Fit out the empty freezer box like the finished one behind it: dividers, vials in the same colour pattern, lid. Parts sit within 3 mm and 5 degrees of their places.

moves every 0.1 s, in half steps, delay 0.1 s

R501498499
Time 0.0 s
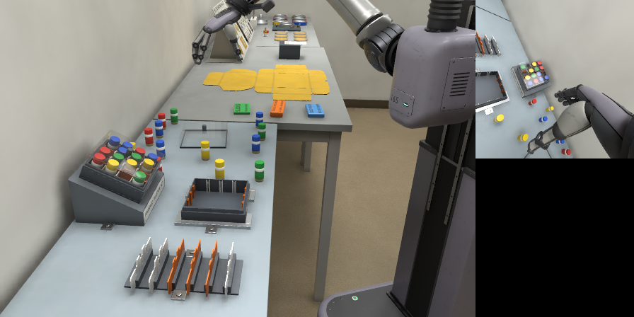C525 R487556508500600500404500473081t513490603i518589604m503590605r489590602e556513574

hold
Ri501500500r500491501
Rm501500500r500464495
Ri502500500m502500500r502447473
Rr502457456
Rr502481464
Rr501497482
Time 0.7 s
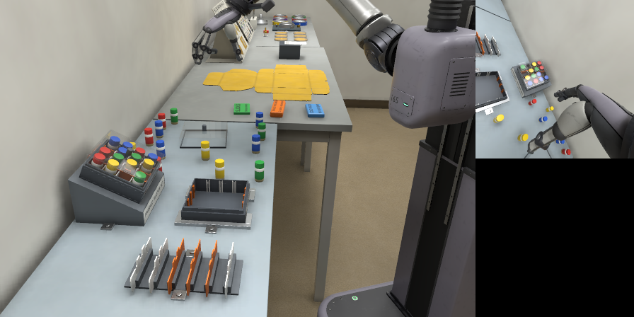C525 R487556508500600500404500473081t513490603i520589604m505590605r491536577e556513574

Rr500499494
Rt500501500i500499500m500499500r500500495
R502506489t500509501i500488501m500491500
R502516474t500512501i500485501m500488500
R503536449t500515501i500487500m500488500
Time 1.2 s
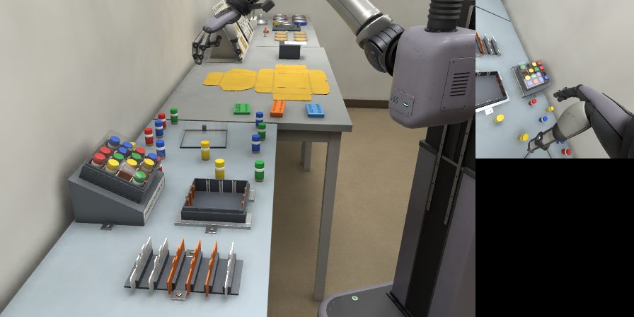C525 R487557507500600500404500473075t513495604i520581605m505584605r491533556e555512573

R503556422t500513500i500489500m500488500
R504574401t500512500i500488500m500488500
R505580391t500513500i500488500m500488500e458498410
R505572402t500512500i500488500m500488500e459504417
R504554425t500510500i500488500m500488500
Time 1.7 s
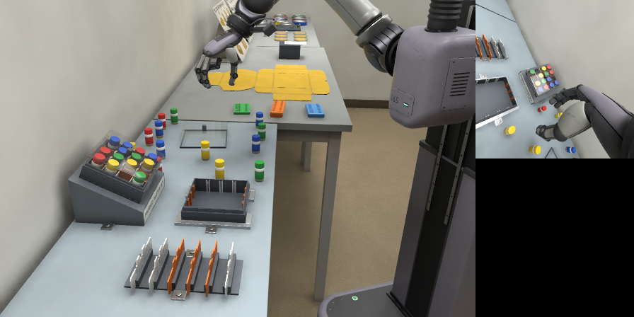C525 R488570489500600500404500473036t513515605i520562605m505565605r491533555e548511558

R502532453t500510500i500494500m500488500
R503514476t500509500i500494500m500494500
Rt500504500m500494500
Ri500498500m500498500
Rt501508497i499495498m500494498r500500499
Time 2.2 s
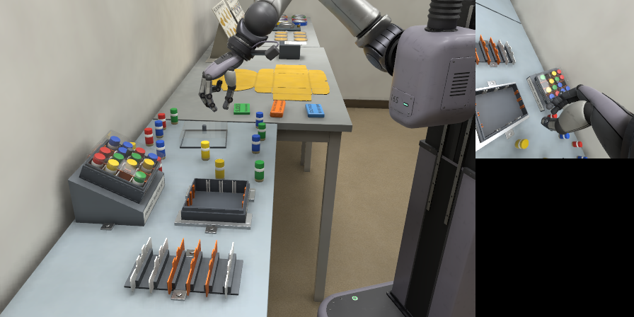C525 R488576481500600500404500473012t513527605i520551606m505552606r491533555e545511552

Rt500502499i500499499m500499499r500501500
hold
Rt499498501i501502501r500500501
Ri500501501m500501501
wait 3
B500501499
R503498497 B502506496
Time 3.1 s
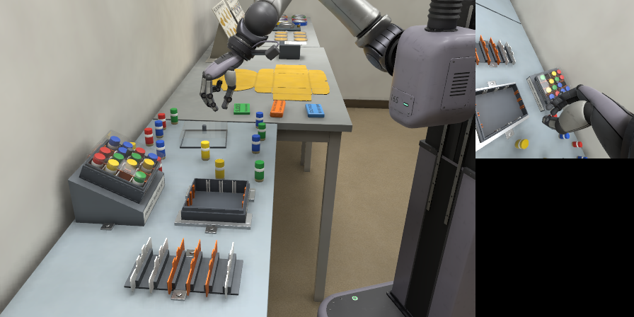C525 R488576482500600500404500473009t512529604i520550605m505551605r491534556e546511552

B506516489
R503498494 B510528480
B514539472
B517548466
B520556462
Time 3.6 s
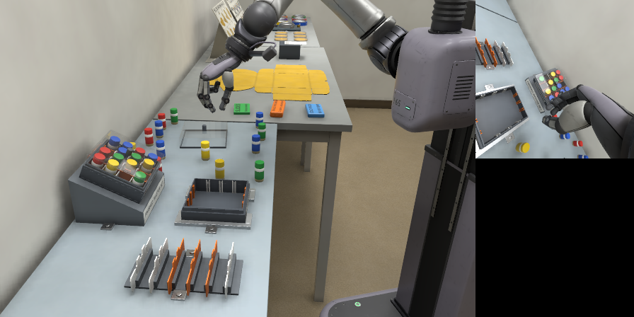C525 R486576478500600500402500478009t512529604i520550605m505551605r491534556e547511545

B522561458
B524564455
B524565453
B524565453
B523562456
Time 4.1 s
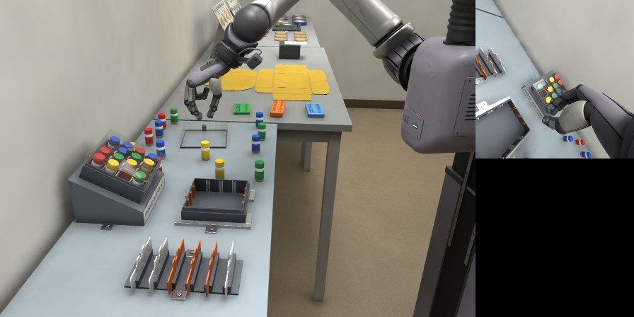C525 R479576465500600500400500495009t512529604i520550605m505551605r491534556e550511519

B521557459
B518550464
B515542470
B512533477
B508522485
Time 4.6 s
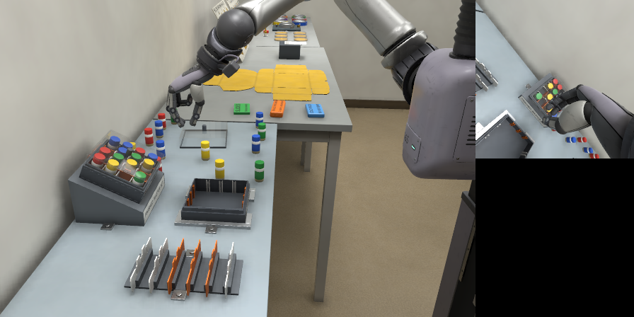C525 R472576457500600500400500507009t512529604i520550605m505551605r491534556e550511504

B503510492
hold
hold
hold
hold
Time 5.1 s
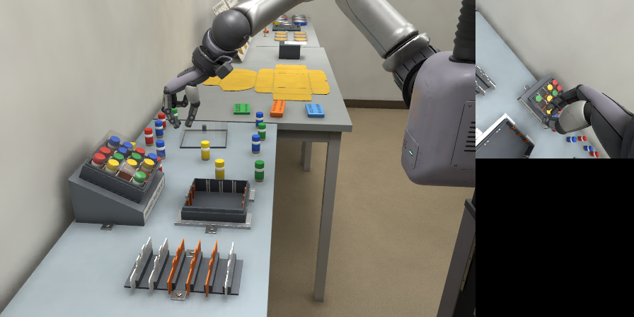C525 R470576456500600500401500510009t512529604i520550605m505551605r491534556e549511501

hold
hold
hold
hold
R500500494
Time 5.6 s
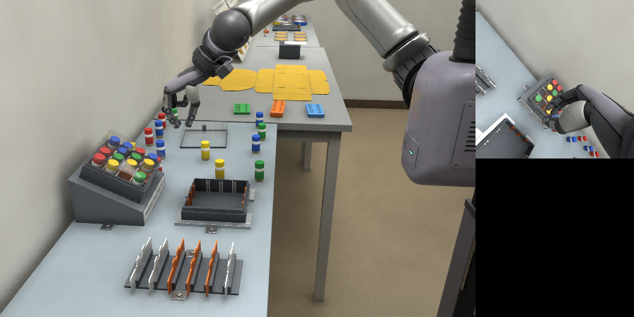C525 R470576456500600500401500510009t512529604i520550605m505551605r491534556e549511501

R494506486504498501500e488508495
R485514472506494503500e474518487
R474524454510490504500e457534479
R465534438512488505500e442548472
R459542420513486506500e430564461
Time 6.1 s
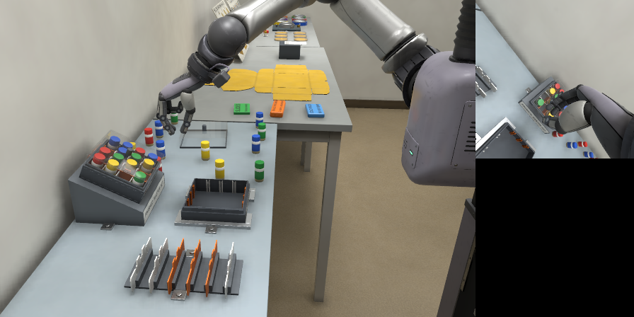C525 R467579451498600504400498506009t512529604i520550605m505551605r491534556e546514499

R457550404510486509500e424582455
R458558394506488511500e424598450
R461562391502492513500e430612447
R468564395496498510500e439616442
R474564403492504509500e452620443
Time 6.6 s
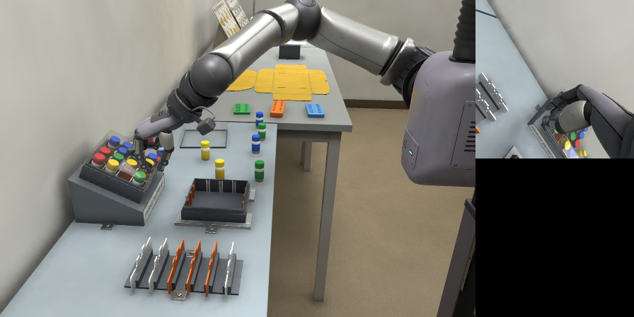C525 R457592428491599509400491498009t512529604i520550605m505551605r491534556e528537486

R483564417489510506500e465618446
R489562435489514503500e477612452
R493558451490514502500
R497548468493514499500
R500536479494510497500
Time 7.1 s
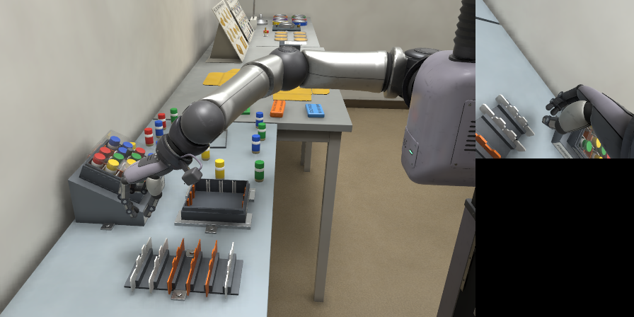C525 R454604415490599503401489506009t512529604i520550605m505551605r491534556e523555478

R502520489496508499500
R503510494
hold
Re501538501
R501498499
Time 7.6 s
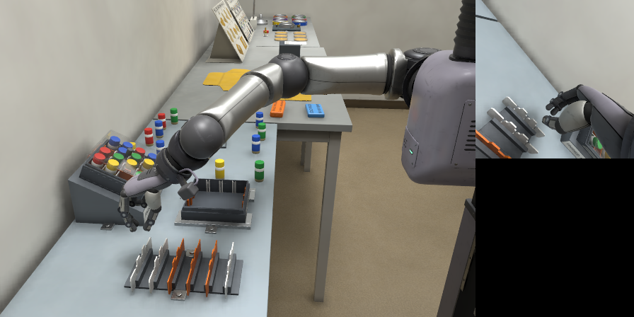C525 R454608413490600501401490511009t512529604i520550605m505551605r491534556e523559474

hold
R501504501
R501520501
R501540501
R500562503
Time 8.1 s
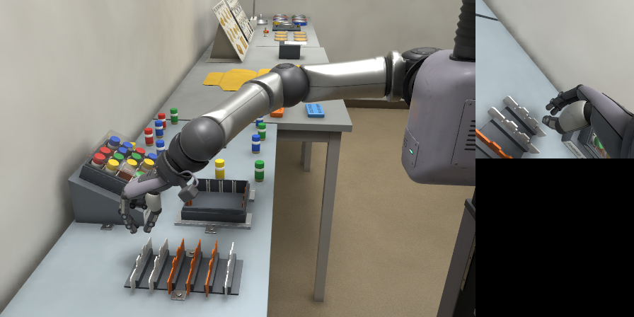C525 R454611413490600501401490511009t512529604i520550605m505551605r491534556e523564474

R500568503
R501558501e503534494
R500538500
R500518500
hold
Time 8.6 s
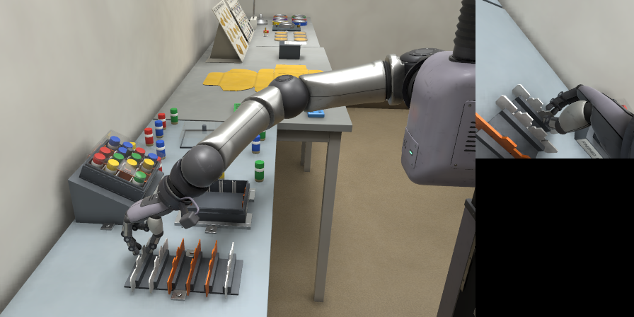C525 R454621414490600501401490511009t512529604i520550605m505551605r491534556e524569474

hold
hold
Rt500504500i500495500m500495500
hold
Rt500504501i500494500m500494500
Rt500504500i500495499m500495499
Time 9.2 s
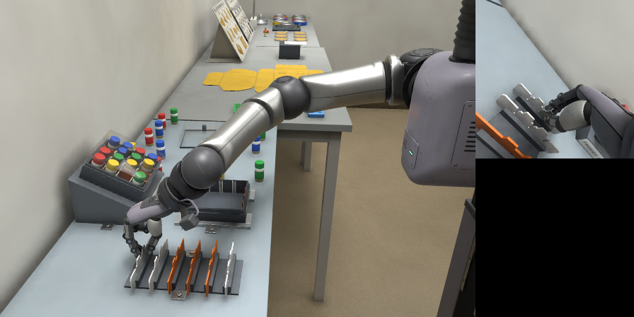C525 R454622414490600501401490511001t513532605i520546606m505546606r491534556e524570474

R501492499t500505500
R501476499t501505498m500498499r500500499
R506454503t501509496i499496498m500497498r500500498
R515432513t501510496m500496498r500500497
R530428535t501510496i498495498m499495497
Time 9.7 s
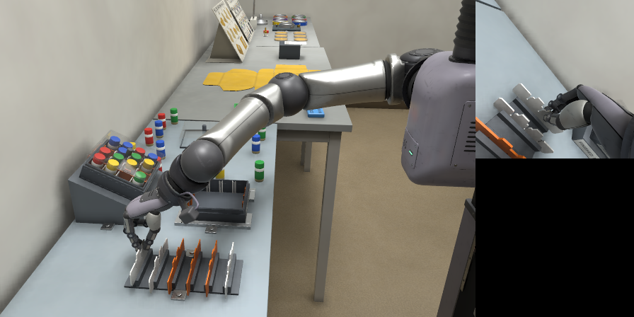C525 R454616415490600501401490511000t513534604i520544605m506544605r491534554e523566475

R553444564m499495498r500500498e513476593
R571468592r500500498e524486616
R581488607e539500630
R587496612501498499500r500500498
R589502613
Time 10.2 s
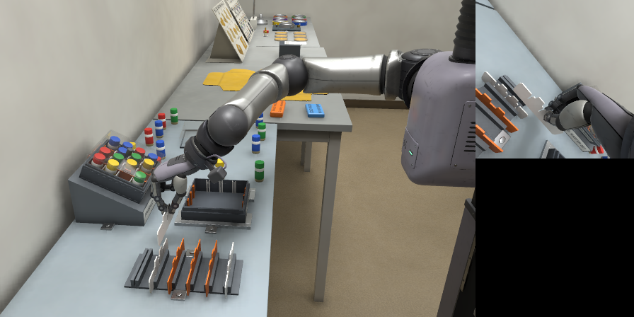C525 R468608433490599501401490511000t513534604i519544605m505544605r491534551e529563499

R589502613r500500498
R589504613e582498612
R589502613r500501498e594502608
R589504611
R580504600
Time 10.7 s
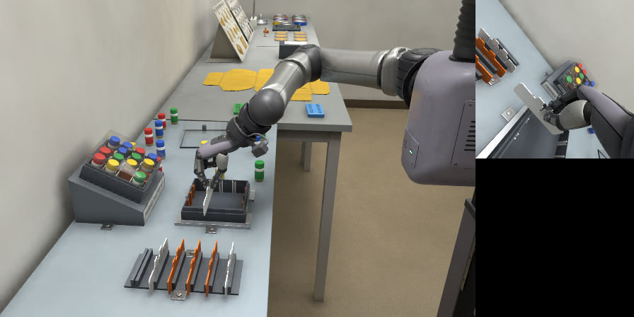C525 R486609457490599501401490510000t513534604i519544605m505544605r491535548e547562523

R560514571
R535518542r500501499
hold
hold
R501502499
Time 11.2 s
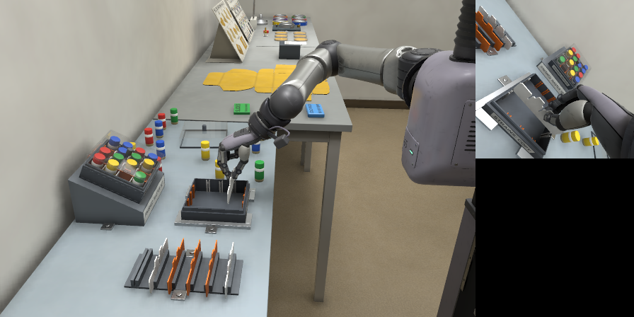C525 R494612467490600501401490510000t513534604i519544605m505544605r491536547e558562531

hold
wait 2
Rt500509497r500499500
R500498497
hold
Rt501510497r500499501
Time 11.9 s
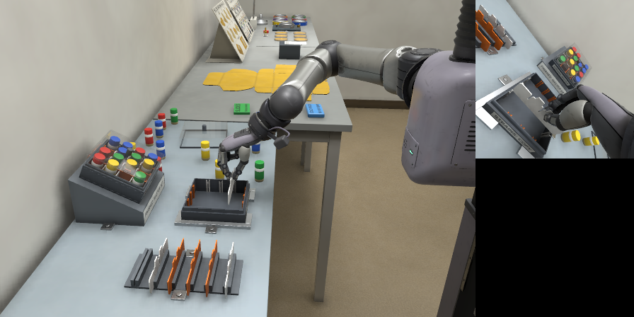C525 R494612467491600501401490510000t512533604i519544605m505544605r491535547e558562531

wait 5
R499504499501502501500
R499510499
R499514499
R499516499
R500518497
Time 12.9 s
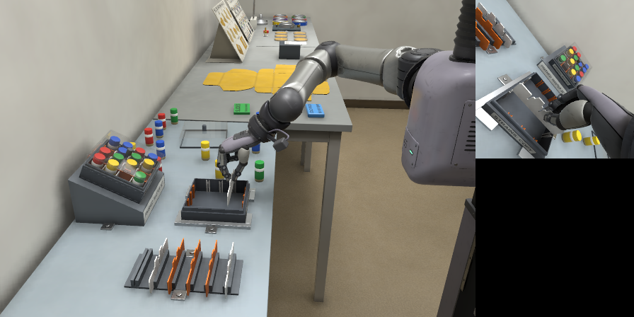C525 R494613467490599502401490511000t512534605i519544605m505544605r491534548e557563531

R500522497
R501526499
R501528499
R501528499
R501526499
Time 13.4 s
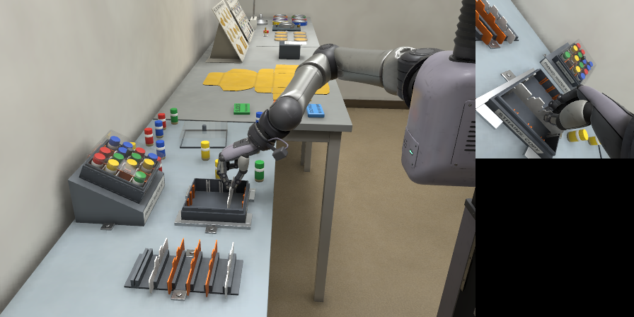C525 R494619467490599502401490511000t512534605i519544605m505544605r491534548e557565530

R500518497
hold
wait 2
Rt501507498i499496499m500497499r500499500
Rt500503499i500499499m500499499
Rt500499500i500501500m500501500r500501500
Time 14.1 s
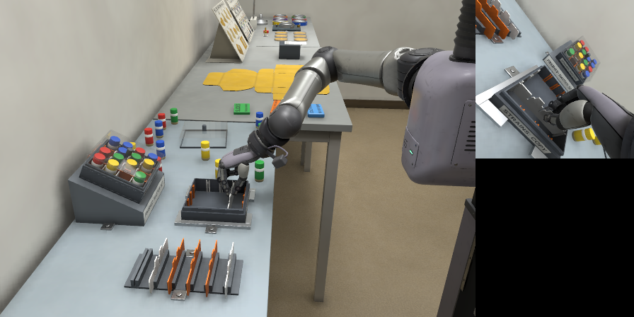C525 R494622467490599502401490511000t512533605i519544605m505544606r491534548e556566530

Rt500498500i500502500m500502500r500501500
Rt500497500i500503500m500503500
Rt500496500i500504500m500504500
Rt500497500i500504500m500504500r500500502
Rr500499504
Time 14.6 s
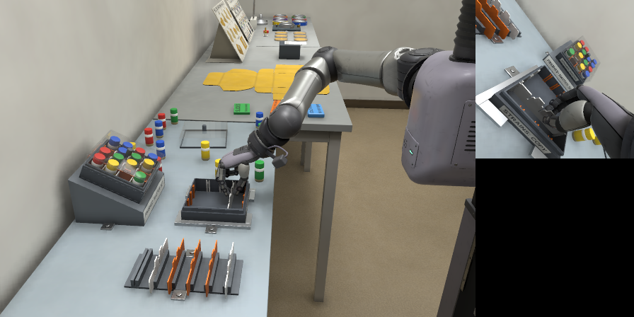C525 R494622467490599502401490511007t512529605i519549605m505549606r491534549e556566530

Rr500499505
Rt501500500r500500504
R501496499r500500503
R501482499
R500460497
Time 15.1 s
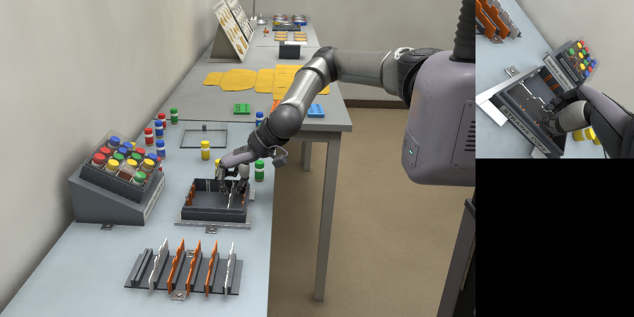C525 R494621467490599502401490511009t513528605i519550605m505550606r492533555e556566530

R497428494r500500501e500476503
R492410485e490472496
R475424453e456478474
R455456419e419492440
R437490391
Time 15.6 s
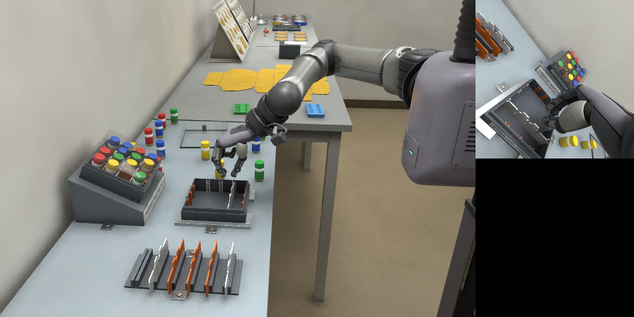C525 R490607461490599502401490511009t513528605i519550605m505550606r492533555e550561526

R431510380
R431518377
R432520379e420514386
R431518377e431516380
R431518377e443520378
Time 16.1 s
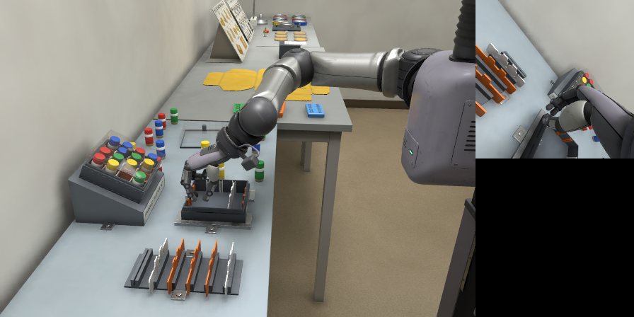C525 R477610438491600502401491511009t513528605i519550605m505550606r492533555e534562508

R431518377
R435518384500498500500
R451522412
R468522441
R485520472
